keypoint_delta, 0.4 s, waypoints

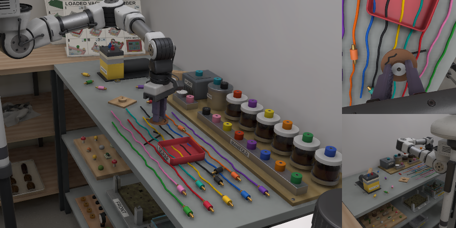R -11 599 1296, 0 100 0, -58 0 -82, 22. Base. Camera 680, 2 41 91, 100 -5 0

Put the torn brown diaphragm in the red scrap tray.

R562511403498499495504500504
